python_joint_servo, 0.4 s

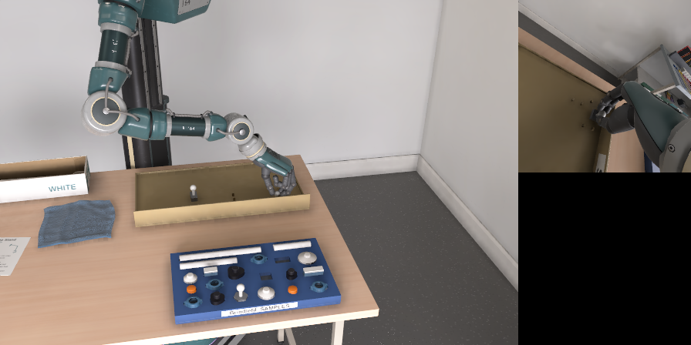R joints 9 36 -52 102 17 -44 21, 402 -53 789, -1 1 -100, 82 57 0, 9, tips 15 35 125, 24 57 125, 6 60 126, -10 40 63, -21 39 57. Torso joints 840. Base. Camera 1059 -1209 1600, -46 74 -49, 85 52 0
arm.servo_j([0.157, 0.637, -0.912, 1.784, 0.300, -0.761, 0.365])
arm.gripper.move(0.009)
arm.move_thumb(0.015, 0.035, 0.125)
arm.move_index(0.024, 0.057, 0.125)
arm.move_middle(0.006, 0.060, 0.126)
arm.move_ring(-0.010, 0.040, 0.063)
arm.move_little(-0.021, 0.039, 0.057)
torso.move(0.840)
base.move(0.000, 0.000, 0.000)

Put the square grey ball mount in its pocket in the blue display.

arm.servo_j([0.182, 0.716, -0.859, 1.969, 0.334, -0.918, 0.452])
arm.gripper.move(0.000)
arm.move_thumb(0.016, 0.044, 0.122)
arm.move_index(0.023, 0.053, 0.124)
arm.move_middle(0.006, 0.054, 0.124)
arm.move_ring(-0.009, 0.040, 0.058)
arm.move_little(-0.020, 0.039, 0.054)
